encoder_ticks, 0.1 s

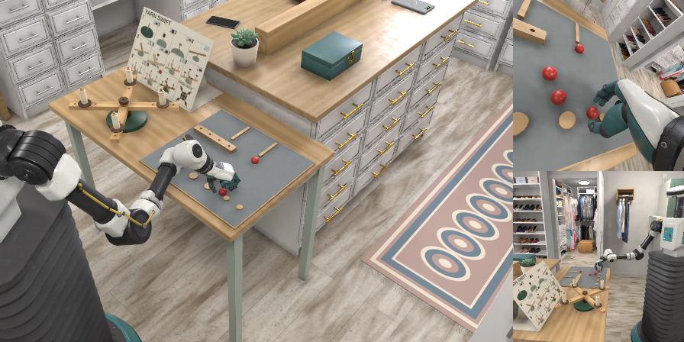R joints 10 25 84 -7 -74 60, 457 -486 836, 0 0 -100, 51 -86 0, 39, tips 15 20 124, 24 74 125, 6 74 125, -10 40 66, -21 39 60. Torso joints 407. Base. Camera -742 -827 2088, 72 13 -69, 20 -98 2
2162,2331,2999,1963,1209,2733,39,15,20,124,24,74,125,6,74,125,-10,40,66,-21,39,60,407,0,0,2048

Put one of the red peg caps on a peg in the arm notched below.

2161,2323,2977,1953,1233,2739,39,15,19,124,24,74,125,6,74,125,-10,40,66,-21,40,60,407,0,0,2048
